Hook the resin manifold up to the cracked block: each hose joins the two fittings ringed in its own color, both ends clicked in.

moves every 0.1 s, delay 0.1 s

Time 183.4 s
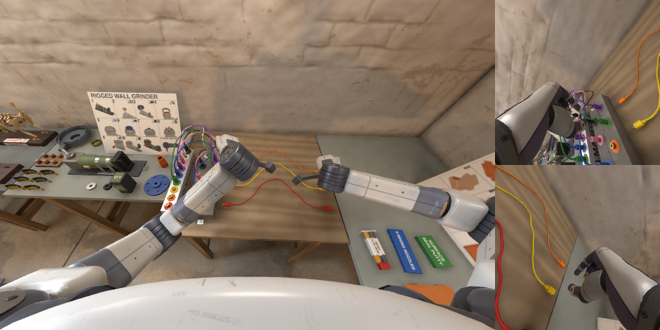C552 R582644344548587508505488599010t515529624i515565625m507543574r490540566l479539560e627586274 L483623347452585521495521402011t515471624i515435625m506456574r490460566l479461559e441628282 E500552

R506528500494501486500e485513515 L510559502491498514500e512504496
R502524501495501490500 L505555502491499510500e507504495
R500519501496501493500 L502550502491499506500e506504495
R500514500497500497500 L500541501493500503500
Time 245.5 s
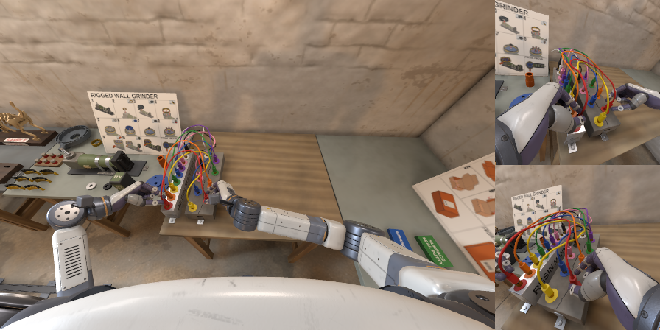C552 R464647323427567507504494600009t515529625i515565626m506544574r490540566l479539560e579627278 L425637316578562499496504400000t515464624i516445625m506457574r490460566l479461559e416635221 E500552

Li502512496m500500497r500500497l501500497
Lm500500497r500500497l501499497
Lm500500497r500500497
Lm500500497r500500497l500500498
L500501500m500500497r500500497l500500498
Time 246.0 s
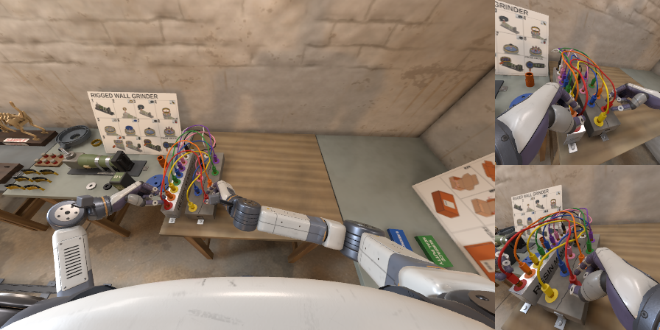C552 R464647323427567507504494600009t515529625i515565626m506544574r490540566l479539560e579627278 L425637316578562499496504400000t515463624i517446626m506457568r490460560l479461555e416635221 E500552

L500502500
L500504500m500500497r500499497l500499498
L500506500
L500508500m500500497l500499498
L499509500
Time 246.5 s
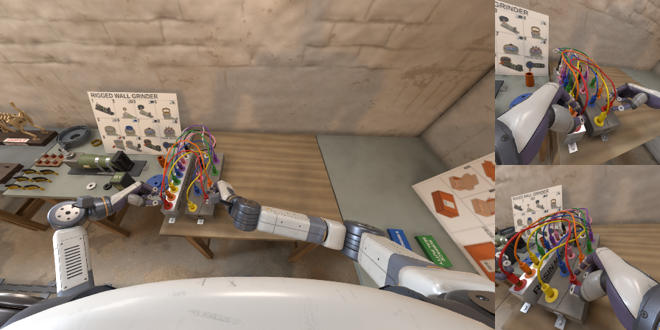C552 R464647323426567507504494600009t515529625i515565626m506544574r490540566l479539560e579627278 L425638316579562499496504400000t517463624i517446626m506456565r490459557l479460552e416636222 E500552

L499510500m500499498r499499499l500499499
hold
L500509500
Lr500498499l500499499
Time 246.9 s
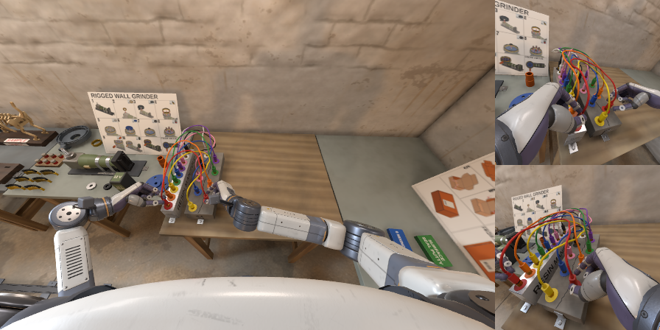C552 R464647324426567507504494600009t515529625i515565626m506544574r490540566l479539560e579627278 L425639316579562500496505400000t519463624i517446626m506455563r490459557l478459551e416636222 E500552

hold
hold
L499509499
L499511499
hold
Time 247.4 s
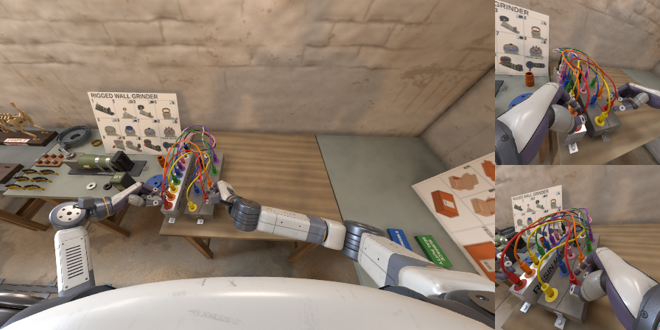C552 R464647323426567507504494600009t515529625i515565626m506544574r490540566l479539560e579627278 L425639316579562500496505400000t519463624i517445626m506455563r490457556l478458551e416636222 E500552

L500511499
L500511499
hold
hold
L500512499
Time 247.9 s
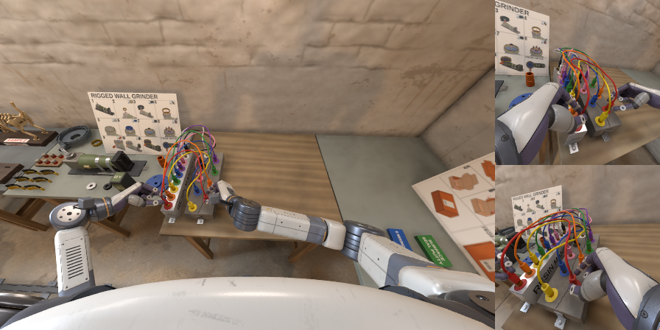C552 R464647324426567507504494600009t515529625i515565626m506544574r490540566l479539560e579627278 L424639316579562500496505400000t520463624i517445626m506455563r490457556l478458551e416636222 E500552

L500513499
L500514498
hold
hold
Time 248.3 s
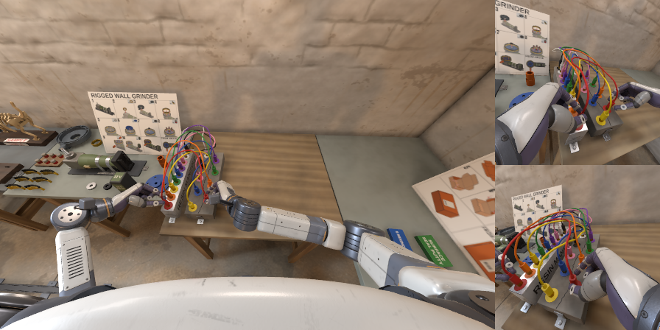C552 R464647324426567507504494600009t515529625i515565626m506544574r490540566l479539560e579627278 L424640316579562500496505400000t520463624i517445626m506455563r490457556l478458551e417636222 E500552

L500511499
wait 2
L501508499
L501505499
L501503499
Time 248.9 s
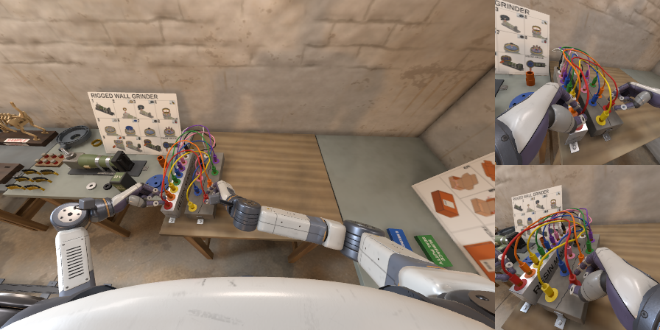C552 R464647323426567507504494600009t515529625i515565626m506544574r490540566l479539560e579627278 L424640316579562500496505400000t519463624i517445626m506455563r490457556l478458551e417636221 E500552

L501501500
L500500500
Lt497490497
Lt498494498i501507498m500500502r500501502l500501501
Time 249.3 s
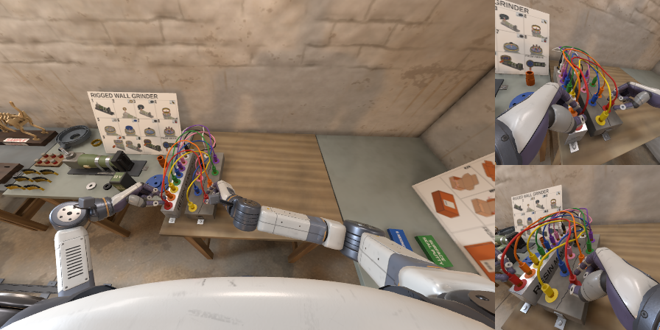C552 R464647323427567507504494600009t515529625i515565626m506544574r490540566l479539560e579627278 L425639316578562499496504400000t518463624i517445626m506455563r490457556l478458551e416636221 E500552

R501499500 L498500500t497502499i499498499m500500504r500501504l501502505
R505496500 L493496500t497507500i498491500m500501510r500503507l501502506
R511490499 L487491500t497508500i498491499m500501508r500502508l501502507
R518484499 L480485500i499492500
R525479498e524488504 L475480500m500500502r500500502
